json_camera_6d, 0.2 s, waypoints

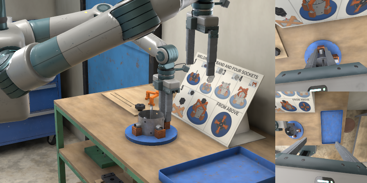R 197 -81 1459, 0 95 32, 35 30 -89, 128. L 111 103 1847, 0 95 31, 48 28 -83, 31. Camera 751, 0 -95 -32
{"right": {"position": [0.197, -0.081, 1.459], "rotation": [0.938, -0.107, 0.331, 0.347, 0.302, -0.888], "gripper": 0.128}, "left": {"position": [0.111, 0.103, 1.847], "rotation": [0.875, -0.149, 0.460, 0.484, 0.277, -0.830], "gripper": 0.031}}

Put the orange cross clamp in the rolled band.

{"right": {"position": [0.197, -0.081, 1.459], "rotation": [0.938, -0.107, 0.330, 0.347, 0.302, -0.888], "gripper": 0.128}, "left": {"position": [0.114, 0.073, 1.840], "rotation": [0.875, -0.150, 0.460, 0.484, 0.276, -0.830], "gripper": 0.031}}
